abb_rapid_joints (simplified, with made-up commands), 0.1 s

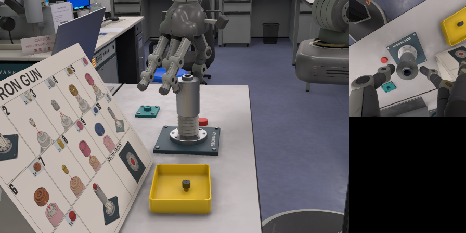R joints -38 31 25 88 -35 75 -26, 391 489 158, 0 0 -100, 32 95 0, 63, tips 0 -45 176, 30 124 157, 0 42 178, -30 123 158. Torso joints 738. Camera 109 1430 427, 30 -89 -34, -95 -31 -2
MoveAbsJ [-37.8,31.4,25.3,88.2,-35.5,75.0,-25.8], v10, fine, tool0;
g_MoveTo 63.1;
Set_thumb [0.0,-44.9,175.6];
Set_index [30.3,124.3,157.1];
Set_middle [0.0,41.6,178.1];
Set_ring [-30.3,123.2,158.4];
Set_torso [737.9];

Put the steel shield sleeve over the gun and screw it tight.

MoveAbsJ [-34.6,32.1,30.0,88.5,-38.4,75.4,-48.8], v200, fine, tool0;
g_MoveTo 63.5;
Set_thumb [0.0,-44.7,175.6];
Set_index [30.3,123.6,157.5];
Set_middle [0.0,41.9,178.2];
Set_ring [-30.3,125.4,156.3];
